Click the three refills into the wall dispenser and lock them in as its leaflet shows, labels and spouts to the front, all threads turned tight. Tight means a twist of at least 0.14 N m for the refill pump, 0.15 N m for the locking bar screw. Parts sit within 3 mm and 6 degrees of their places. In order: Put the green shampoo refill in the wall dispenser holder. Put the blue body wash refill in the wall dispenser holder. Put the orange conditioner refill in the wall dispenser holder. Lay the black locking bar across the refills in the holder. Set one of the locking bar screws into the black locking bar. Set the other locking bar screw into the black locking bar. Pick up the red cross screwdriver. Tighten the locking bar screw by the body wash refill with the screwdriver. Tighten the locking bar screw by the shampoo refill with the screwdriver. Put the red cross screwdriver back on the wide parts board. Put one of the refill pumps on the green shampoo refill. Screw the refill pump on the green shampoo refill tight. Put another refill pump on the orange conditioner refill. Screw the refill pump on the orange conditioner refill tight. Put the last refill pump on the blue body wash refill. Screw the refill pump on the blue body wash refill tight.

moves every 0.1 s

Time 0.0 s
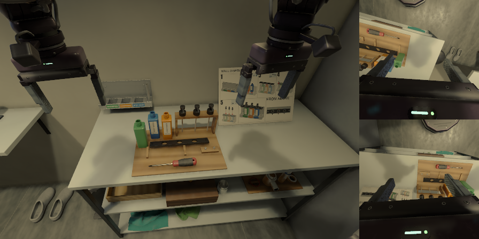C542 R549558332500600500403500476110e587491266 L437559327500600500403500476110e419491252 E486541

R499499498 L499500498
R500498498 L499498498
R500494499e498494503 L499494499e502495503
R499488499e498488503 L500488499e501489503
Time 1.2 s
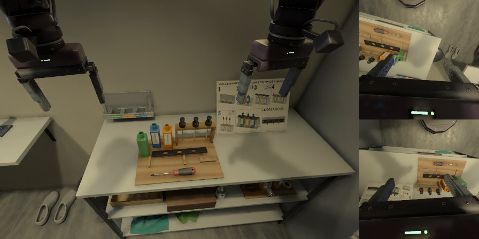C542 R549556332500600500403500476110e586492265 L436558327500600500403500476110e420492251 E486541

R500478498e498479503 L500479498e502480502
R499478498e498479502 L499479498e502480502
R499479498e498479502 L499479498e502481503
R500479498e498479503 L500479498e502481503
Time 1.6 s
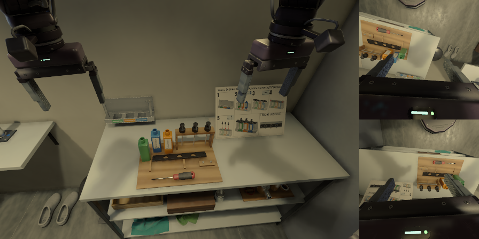C542 R549556332500600500403500476110e586492265 L436557327500600500403500476110e420492251 E486541

R500479499e498479503 L500479499e501481503
R499479499e498479503 L500480499e501481503
R499479498e498480503 L499480498e501481503
R499479498e498480503 L499480498e501481502
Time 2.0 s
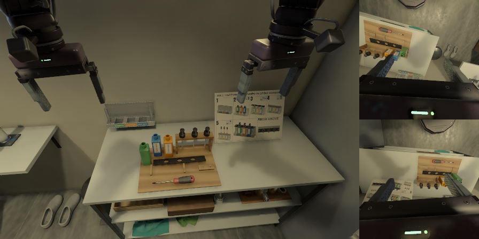C542 R549556332500600500403500476110e586492265 L437558327500600500403500476110e420492251 E486541

R499479498e498480503 L499479498e502481502
R500481498e498480503 L499480498e501481503
R500481498e499480503 L500481498e500481503
R499483498e501481504 L500484498e498482503
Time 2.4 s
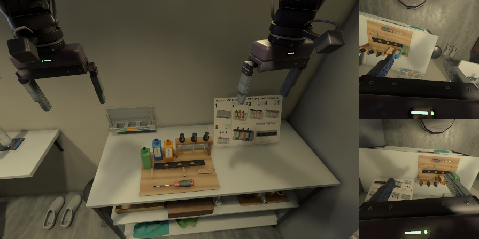C542 R549557332500600500403500476110e586492265 L437558327500600500403500476110e420492251 E486541

R499488499e501485504 L499489498e498486503
R499494499e499493504 L499495498e500494503
L499498499
hold
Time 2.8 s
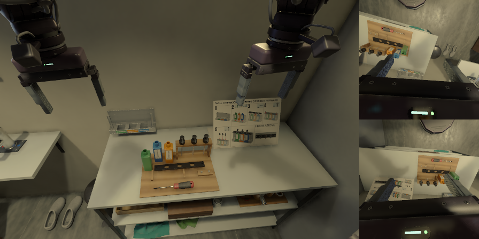C542 R549558332500600500403500476110e587491266 L437560327500600500403500476110e419491252 E486541

hold
hold
hold
B503501494
B511503479
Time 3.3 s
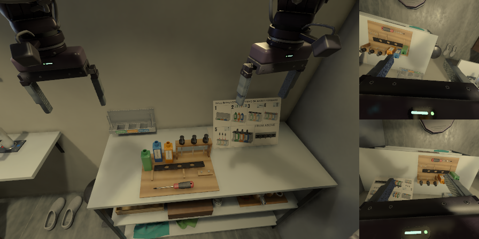C542 R549558332500600500403500476110e587491266 L437559327500600500403500476110e419491252 E486541

B522506462
B529508449
B531508446
B527507452
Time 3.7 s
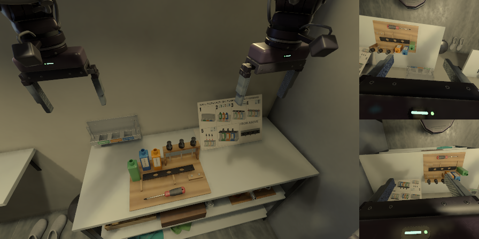C542 R549558333500600500403500476110e587491267 L436560328500600500403500476110e420491253 E486541

L501498496 B519505466
B508502485
B501500497
B499500499
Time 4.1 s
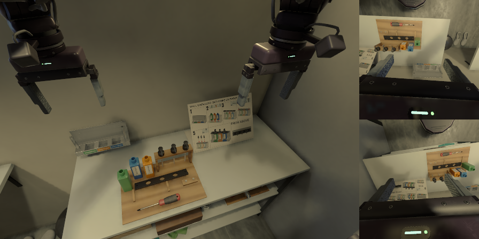C542 R549558331500600499403500476110e588491263 L437559326500600500403500476110e419490248 E486541

B500501497
B503501495
B505501493
B506502491
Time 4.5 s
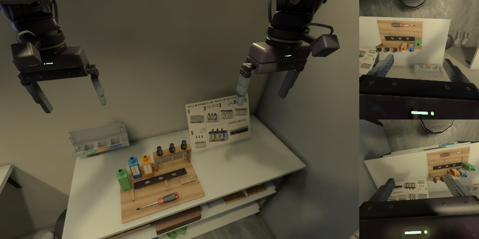C542 R549558333500600500403500476110e586491268 L436559328500600500403500476110e419491253 E486541

B506502490
B507502488
B507502487
B507502486
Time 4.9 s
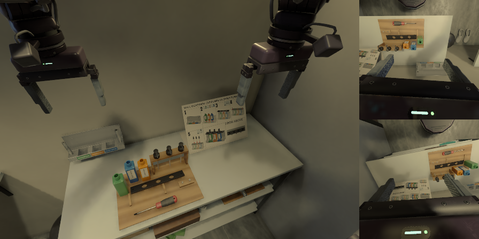C542 R549558332500600500403500476110e587491265 L437559327500600500403500476110e419491251 E486541

B507502486
B508503485
B509503484
B510503483
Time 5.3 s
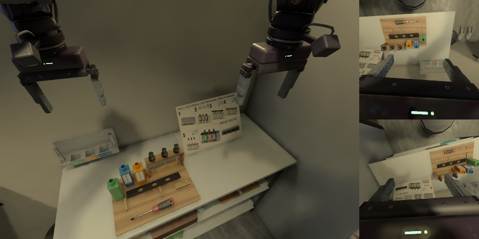C542 R549558333500600500403500476110e587491266 L436559328500600500403500476110e419491252 E486541

B510503483
B509503483
B509503483
B509503483
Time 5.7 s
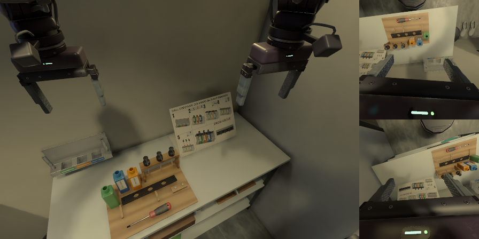C542 R549558332500600500403500476110e587491266 L437559327500600500403500476110e419491251 E486541

B509502483
B509502484
R500500499 B509503485
B508503485
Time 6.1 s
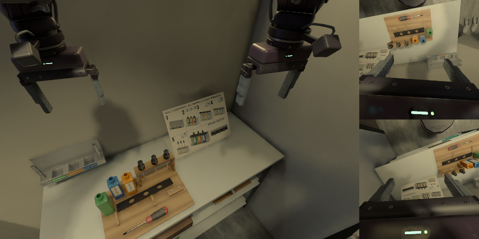C542 R549558332500600500403500476110e587491266 L437559327500600500403500476110e419491251 E486541

B508502486
B507502488
B506502489
B505502489
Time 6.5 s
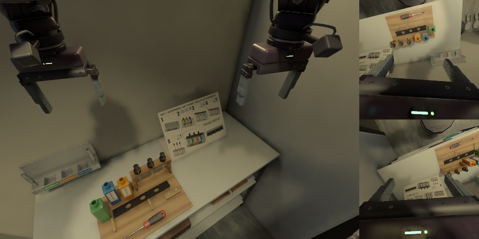C542 R549558332500600500403500476110e587491265 L437559327500600500403500476110e419491251 E486541

B505501491
B504501493
B503501494
B503501496
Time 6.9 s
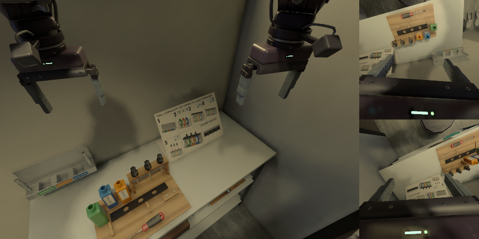C542 R549558332500600500403500476110e587491266 L437559327500600500403500476110e419491251 E486541

B502501498
hold
B500500499
B501500498
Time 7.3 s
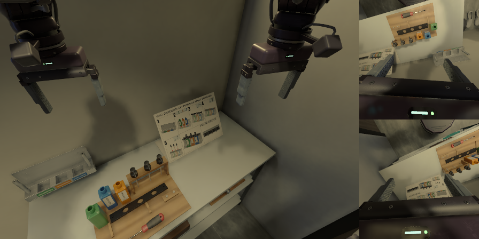C542 R549558332500600500403500476110e587491266 L437559327500600500403500476110e419491251 E486541

B501500497
B502501496
B503501494
B504501493
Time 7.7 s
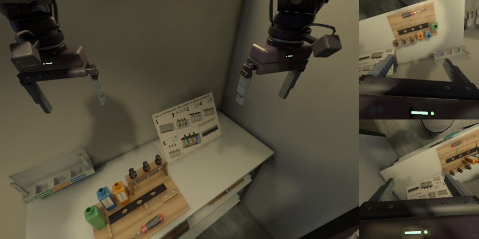C542 R549558332500600500403500476110e587491266 L437559327500600500403500476110e419491252 E486541

B504501493
B504501493
B504501492
B505502492
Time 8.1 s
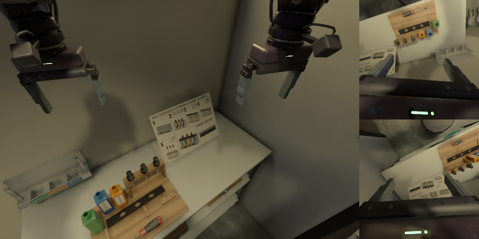C542 R549558332500600500403500476110e587491266 L437559327500600500403500476110e419491251 E486541

B505502492
B504501492
B504501492
B504501493
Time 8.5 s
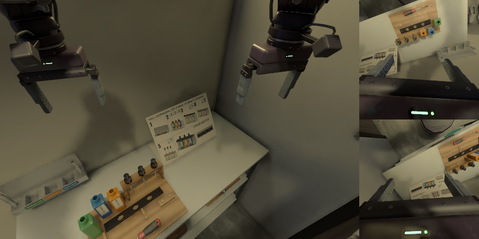C542 R549558332500600500403500476110e587491266 L437559327500600500403500476110e419491251 E486541

B504501494
B503501494
B502501495
B502501496
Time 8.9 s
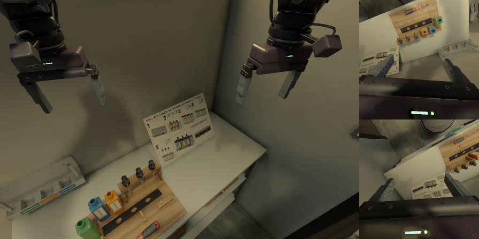C542 R549558332500600500403500476110e587491265 L437559327500600500403500476110e419491251 E486541

hold
B501500499
hold
hold
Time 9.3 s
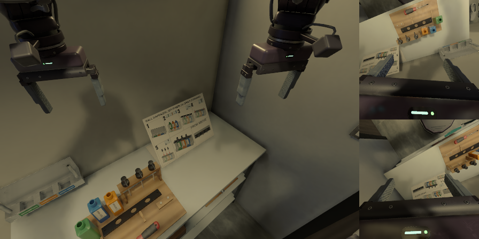C542 R549558332500600500403500476110e587491266 L437559327500600500403500476110e419491251 E486541

hold
E509502
E533506
E564512
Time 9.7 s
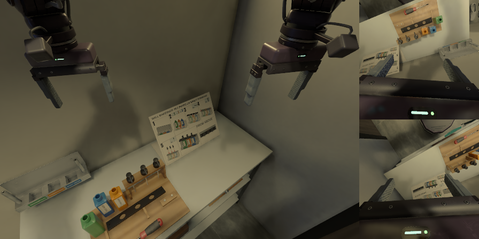C543 R557558328500600500401500483110e590491259 L444559332500600500401500483110e421491257 E490542

E590516
E599518
E585516
E555510
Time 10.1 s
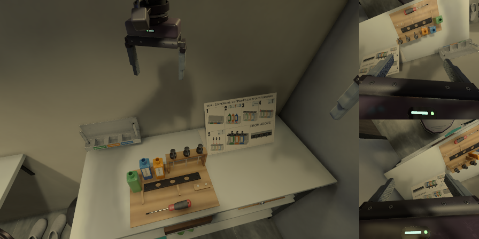C547 R591556299500600500403500522110e595489222 L489557345500600500403500522110e439489285 E513546

hold
hold
hold
hold
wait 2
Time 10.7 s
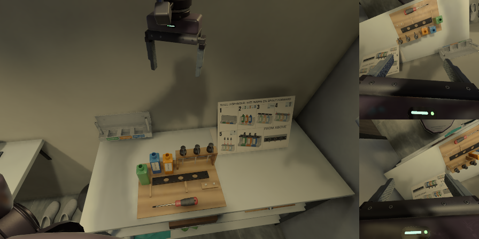C547 R595556293500600500404500528110e594489216 L496557346500600500404500528110e442489289 E516547

L494509497
L488520495500501499460
L481532493501504498460
L476541491501507498460
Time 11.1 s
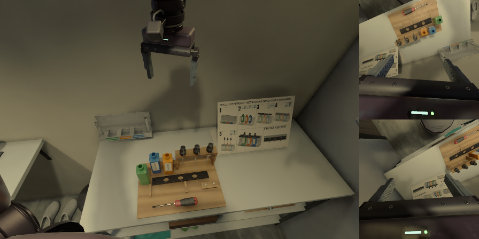C547 R595556293500600500404500528110e594489217 L491566344501600500405501531110e432492292 E516547

L474548490501512496500
L473551489502516494460e452531512
L472552489504519494460e449540511
L473552489505520494472e452545508
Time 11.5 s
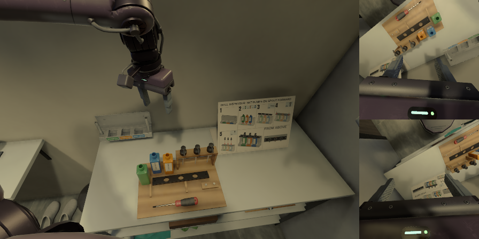C547 R595556293500600500404500528110e595489216 L480588340509600503415506552070e411506297 E516547

L474552489505520494500e454548503
L474552489505521494500e456555499
L474551489506521494500e459556491
L474552489507520494500e463556483
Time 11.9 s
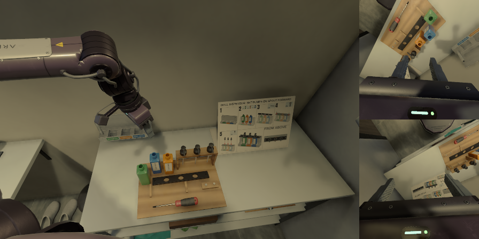C547 R595556293500600500404500528110e595489216 L469612336520598506436508577046e391529295 E516547

L475552489507519494500e467551476
L475552490507519495500e475542474
L477550491507516496500e481531475
L479549491506513497500
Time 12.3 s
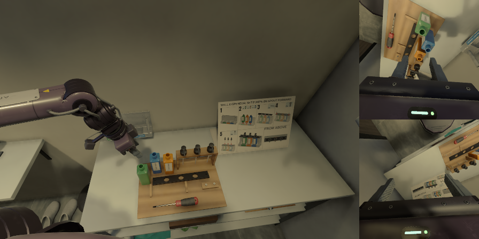C547 R595556293500600500404500528110e595489217 L458635332530595509460504592046e379549284 E516547

L483542492504508498500
L488534494503504499500
L494524497502502500500
L499516498
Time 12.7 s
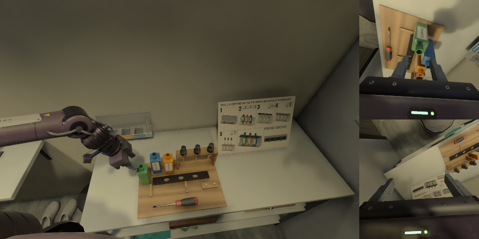C547 R595556293500600500404500528110e595489217 L452651330533594511468500595046e377552280 E516547

L501507499
hold
hold
hold
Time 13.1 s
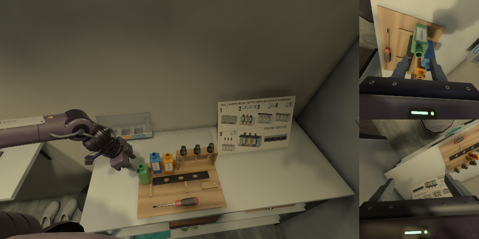C547 R595556293500600500404500528110e595489217 L452653330533594511468500595046e378552281 E516547

L500499498
L500499497
L500498497
hold
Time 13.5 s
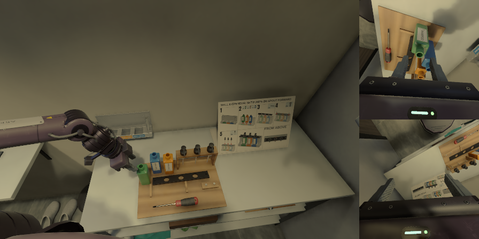C547 R595556293500600500404500528110e595489217 L452653329533594511468500595046e378553281 E516547

hold
hold
L502505500
L504510501500501500500e506503510
Re498500503 L506515502e508506514
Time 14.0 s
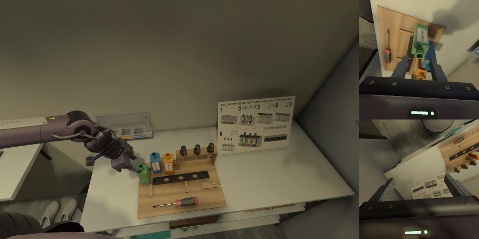C547 R595555293500600500404500528110e595489217 L453655330533594511469500595046e379553283 E516547

L507518503500501500500e510506516
L508518502
L507516501
L505513500
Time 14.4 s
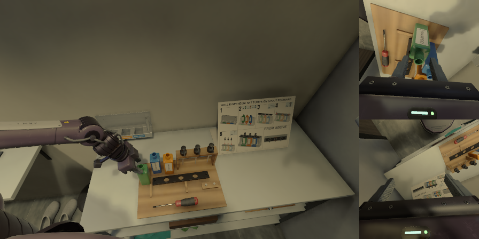C547 R595556293500600500404500528110e595489217 L456664331533594510470500595046e382555289 E516547

L503510499500500500460
L502507499500500500460
L502504499500500500460
hold
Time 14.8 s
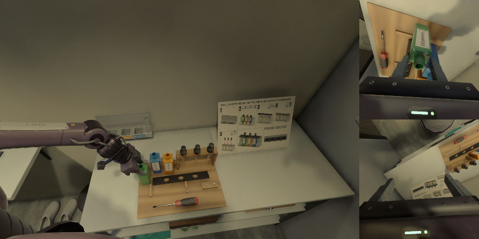C547 R595556293500600500404500528110e595489217 L457667331533594510470501595046e384557291 E516547

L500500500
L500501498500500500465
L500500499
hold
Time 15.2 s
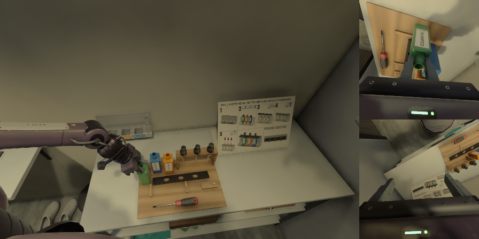C547 R595556293500600500404500528110e595489217 L457667332533594510470500595023e384557292 E516547

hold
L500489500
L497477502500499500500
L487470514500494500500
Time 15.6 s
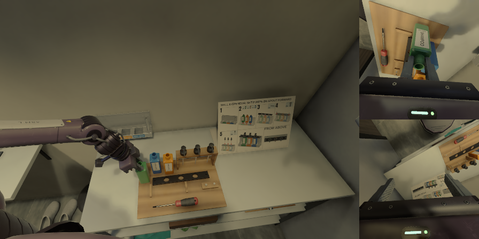C547 R595556293500600500404500528110e595489216 L456661333532594510468501595023e383555289 E516547

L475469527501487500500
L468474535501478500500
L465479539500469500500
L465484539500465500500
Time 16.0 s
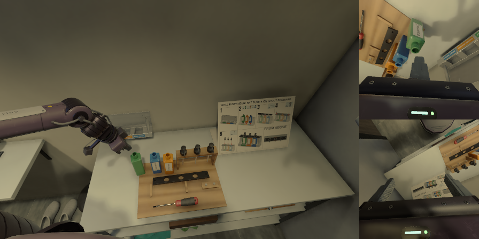C547 R595556293500600500404500528110e595489217 L442651350526594522435500576000e379553284 E516547

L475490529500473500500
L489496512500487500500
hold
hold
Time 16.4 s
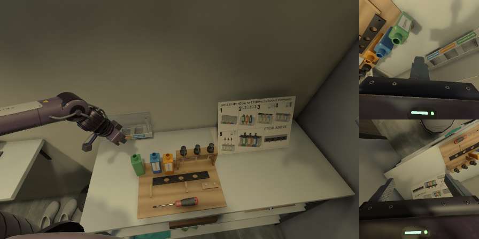C547 R595556293500600500404500528110e595489216 L437649355522594526422501563000e379553283 E516547

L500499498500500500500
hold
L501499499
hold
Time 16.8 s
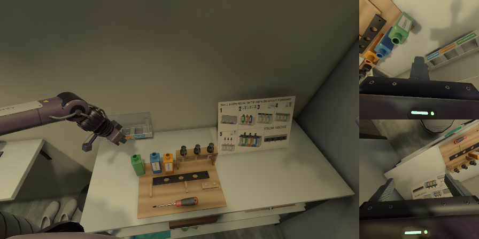C547 R595556293500600500404500528110e595489217 L437649355522594526422501562000e379553283 E516547

hold
L505499488500504500540
L511499476500509500540
L515501469501514501540
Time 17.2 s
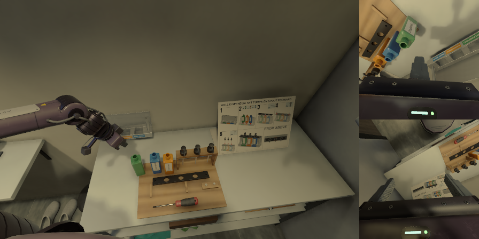C547 R595556293500600500404500528110e595489216 L440649348524594524428501570000e378553281 E516547

L516504468501516501540
L513508478501512500540
L509510490500506500537
L504507496
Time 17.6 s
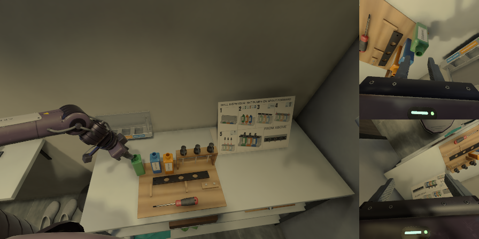C547 R595556293500600500404500528110e595489217 L445653341527594521439500580045e377554280 E516547

hold
hold
hold
L501504499
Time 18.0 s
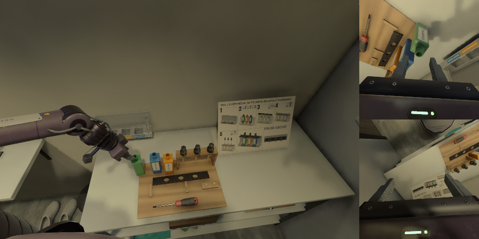C547 R595556293500600500404500528110e595489217 L445653341527594521439500579046e377554280 E516547

L503510501
L504515502
L505518503501500499500
L505518503
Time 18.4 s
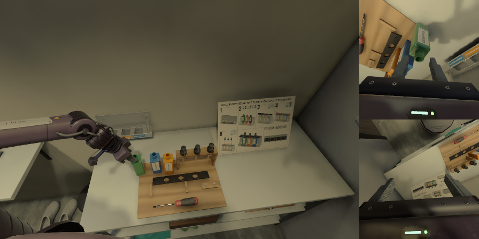C547 R595556293500600500404500528110e595489217 L447661342528594521439500579046e379555284 E516547

L505516502500500500500
L504512501
L503509501500500500460
L502506500500500500460
